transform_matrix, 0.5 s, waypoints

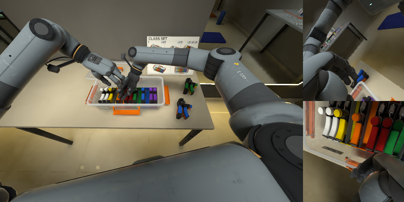R 495 81 215, -74 65 -15, 24 5 -97, 67, tips 16 4 126, 27 87 128, 6 89 127, -13 40 65. L 461 82 328, 2 -23 -97, 48 86 -19, 44, tips 17 -16 123, 26 -77 125, 6 -77 124, -13 -40 66. Base. Camera 120 -14 662, 55 -11 -83, -20 -98 0
right matrix: 0.625 0.240 -0.743 0.495 0.755 0.055 0.653 0.081 0.198 -0.969 -0.147 0.215; gripper: 0.067; thumb: 0.016 0.004 0.126; index: 0.027 0.087 0.128; middle: 0.006 0.089 0.127; ring: -0.013 0.040 0.065
left matrix: -0.879 0.476 0.019 0.461 0.460 0.859 -0.226 0.082 -0.124 -0.190 -0.974 0.328; gripper: 0.044; thumb: 0.017 -0.016 0.123; index: 0.026 -0.077 0.125; middle: 0.006 -0.077 0.124; ring: -0.013 -0.040 0.066
base: 0.000 0.000 0.000

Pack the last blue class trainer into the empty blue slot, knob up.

right matrix: 0.304 0.548 -0.780 0.479 0.675 0.454 0.582 -0.005 0.673 -0.703 -0.231 0.191; gripper: 0.096; thumb: 0.017 -0.010 0.123; index: 0.029 0.104 0.124; middle: 0.006 0.104 0.125; ring: -0.013 0.040 0.067
left matrix: -0.879 0.476 0.020 0.461 0.460 0.859 -0.225 0.081 -0.124 -0.189 -0.974 0.328; gripper: 0.045; middle: 0.006 -0.078 0.124; ring: -0.013 -0.040 0.067
